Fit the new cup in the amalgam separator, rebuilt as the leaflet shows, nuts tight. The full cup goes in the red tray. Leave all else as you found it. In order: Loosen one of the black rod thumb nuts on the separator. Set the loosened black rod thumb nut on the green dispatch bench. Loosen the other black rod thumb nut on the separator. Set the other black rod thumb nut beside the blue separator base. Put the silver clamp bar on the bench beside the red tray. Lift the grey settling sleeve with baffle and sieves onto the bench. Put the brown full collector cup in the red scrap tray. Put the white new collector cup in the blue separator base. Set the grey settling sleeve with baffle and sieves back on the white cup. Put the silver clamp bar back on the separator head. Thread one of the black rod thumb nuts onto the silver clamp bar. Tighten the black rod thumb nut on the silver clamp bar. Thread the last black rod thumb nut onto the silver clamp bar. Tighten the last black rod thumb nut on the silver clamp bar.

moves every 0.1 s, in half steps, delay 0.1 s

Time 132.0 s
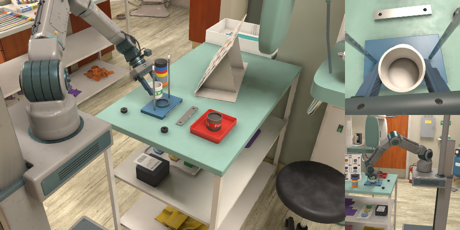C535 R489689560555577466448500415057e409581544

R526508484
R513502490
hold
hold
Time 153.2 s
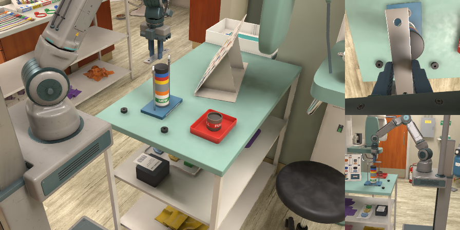C535 R489646556500600500585500448027e462540487

R515508500
R504506500500498500500
hold
hold
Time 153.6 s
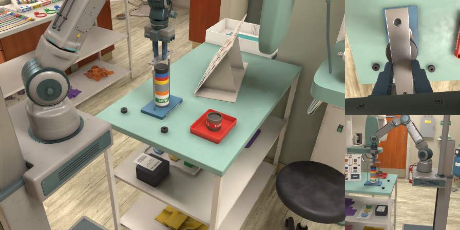C535 R491648556500600500586500449027e463541487

hold
R499502498
R499506498
R499508498502502499500
R500510500
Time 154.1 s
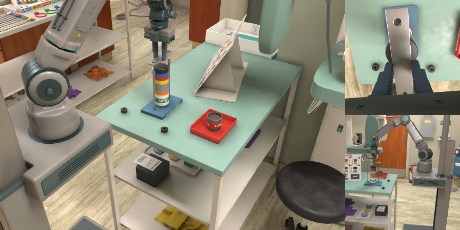C535 R491649556500600500586500448027e464542487

R500510500500500500500
R500512500
R500512500
R500510500
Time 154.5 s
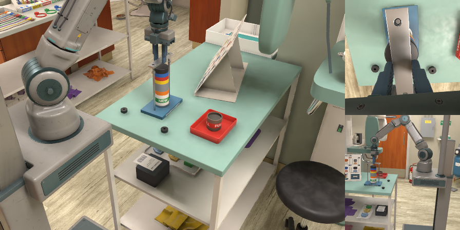C535 R491651556500600500586500448027e464543488

R500510500
R500512500
R500510500
R500510500
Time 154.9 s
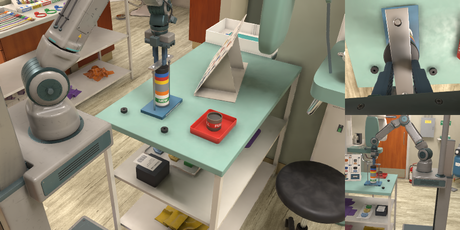C535 R491654556500600500586500448027e465543489

R500510500
R500510500
R500500500
hold
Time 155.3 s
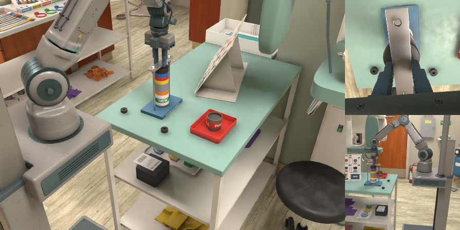C535 R491654556500600500586500448027e466544490

hold
hold
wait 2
R501500502
R501502502
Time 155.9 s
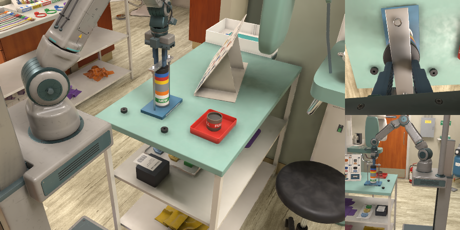C535 R491655556500600500586500448027e466544490

R499502503
hold
R497500499
R497500497
R496500495
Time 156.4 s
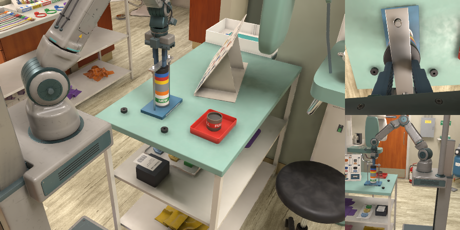C535 R491655556500600500586500448027e465544490

R498498494
R500498496
hold
R501498497
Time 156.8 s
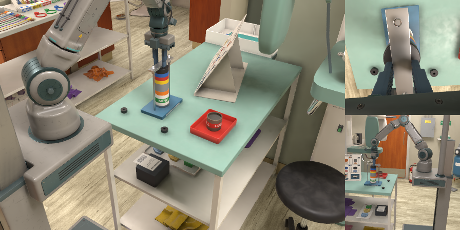C535 R491655556500600500586500448027e465544489

R501500497500500500511
R500500500
hold
R498500501
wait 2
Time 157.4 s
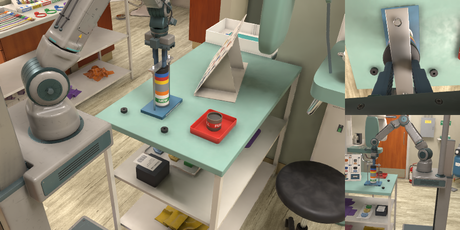C535 R491655556500600500586500448027e465544490

hold
hold
hold
R500488500
R500476500
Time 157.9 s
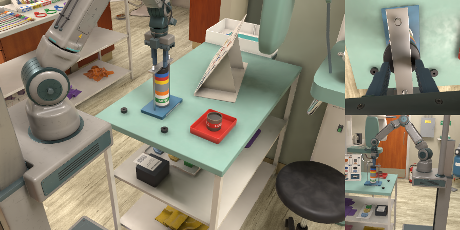C535 R491654556500600500586500448038e465544489

R499460498
R494454501498496501500
R476462506496486502500
R455480511493474503514
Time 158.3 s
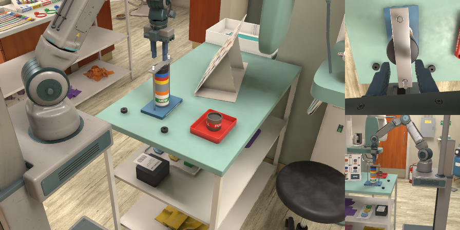C535 R489646556500600499588500452038e462540487

R429502513491462504500
R416518512489452505500
R417540499490448502500
R424558485492448501500
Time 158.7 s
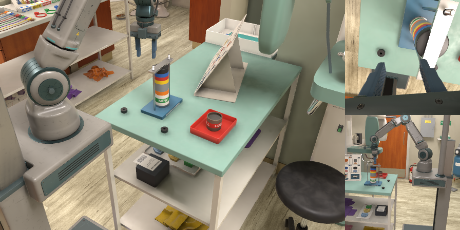C535 R475648558499600493598500478052e460540490

R435572471496450502500e506512515
R445576463498454501500e512514512
R453582461501454502500
R457586466503454501500
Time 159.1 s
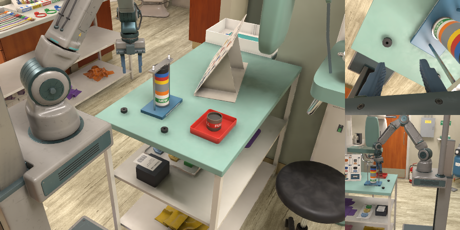C535 R460666551502599490598500518052e461544495

R463592475505450502500
R468592481508448503500
R476588489511450504500
R481578495509454505500
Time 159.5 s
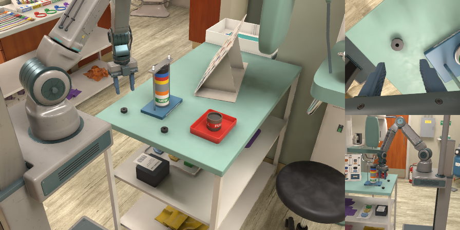C535 R454683546502600495587500549052e464549501

R487556501506466504500
R494536502506480504500
R498516501503490503500
hold
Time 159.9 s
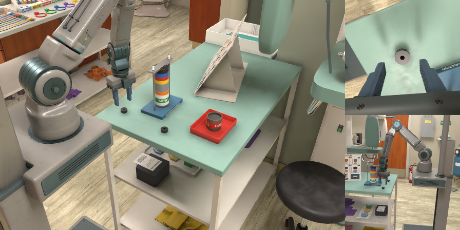C535 R452694546500600500574500567052e466557509

hold
hold
R500506500
R500514500
R500526500
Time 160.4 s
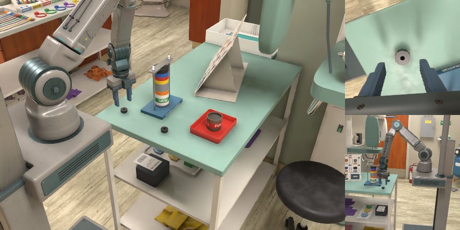C535 R452694546500600500574500567052e466557509

R500534500e498522527
R500536500e497524529
R500534500e495522528
R500528500e494518522
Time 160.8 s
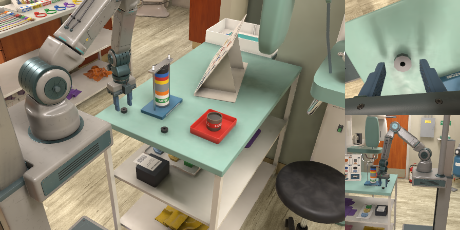C535 R452702546499600500574501567052e466562515

R500520500e496514515
Re496506506
hold
hold
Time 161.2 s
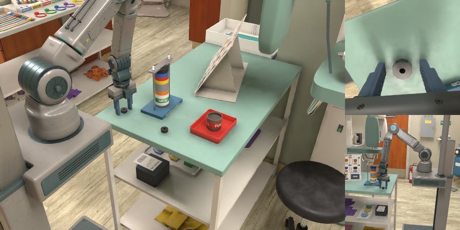C535 R452705547500600500574500567052e465564517

R500500500499500498466
hold
hold
hold
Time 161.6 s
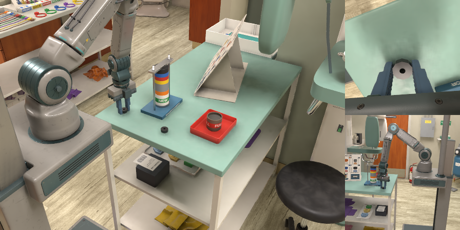C535 R452705547500600500574500567027e464564518

hold
hold
R499488498
R502472499501498502500
R509448501501488502500
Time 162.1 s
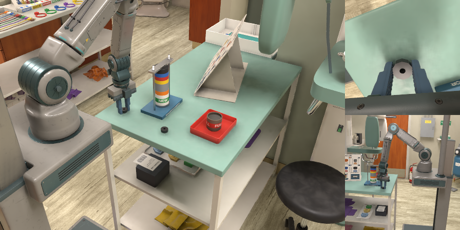C535 R452703546500600500574500567027e465562515

R520430502500478500500
R533416505500464500500e538464416
R542410510500452500500e542470410
R546408517500448500500e534476418
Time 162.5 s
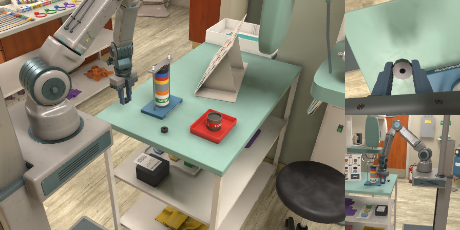C535 R457688547500600500559500581027e472555499

R546408522500450500500e524480429
R545410529500454500500e518486440
R544410531500456500500e514490452
R545410533500458500500e512494462
